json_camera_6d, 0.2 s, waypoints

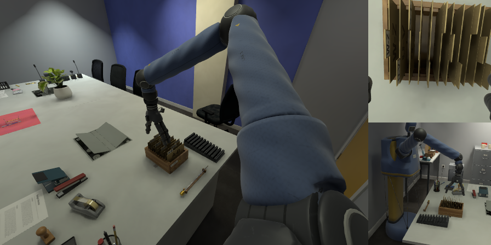R -166 81 903, 4 87 49, 76 29 -58, 152, tips 0 -89 178, 15 87 180, -15 87 179. Base. Head -44 31. Camera 1490, 0 -86 -52
{"arm": {"position": [-0.166, 0.081, 0.903], "rotation": [0.649, -0.396, 0.650, 0.760, 0.288, -0.583], "gripper": 0.152, "thumb": [0.000, -0.089, 0.178], "index": [0.015, 0.087, 0.180], "middle": [-0.015, 0.087, 0.179]}, "base": [0.000, 0.000, 0.000], "head": [-0.773, 0.536]}

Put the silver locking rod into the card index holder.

{"arm": {"position": [-0.166, 0.081, 0.903], "rotation": [0.649, -0.395, 0.650, 0.760, 0.288, -0.583], "gripper": 0.152, "thumb": [0.000, -0.092, 0.177], "index": [0.015, 0.090, 0.179], "middle": [-0.015, 0.090, 0.178]}, "base": [0.000, 0.000, 0.000], "head": [-0.772, 0.536]}
